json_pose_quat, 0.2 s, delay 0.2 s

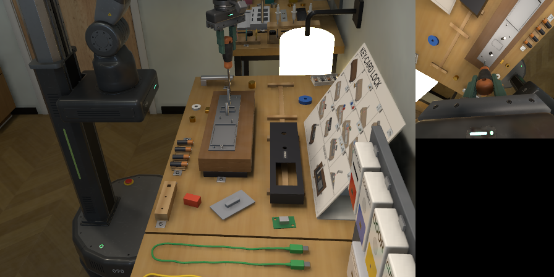R 461 -73 238, 0 0 -100, -74 -67 0, 31. Camera 584 -1263 721, -14 81 -56, 99 12 -8
{"arm": {"position": [0.461, -0.073, 0.238], "rotation": [0.002, -0.914, 0.406, 0.001], "gripper": 0.031}}

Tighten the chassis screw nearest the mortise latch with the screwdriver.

{"arm": {"position": [0.460, -0.073, 0.235], "rotation": [0.001, -0.632, 0.775, -0.001], "gripper": 0.022}}
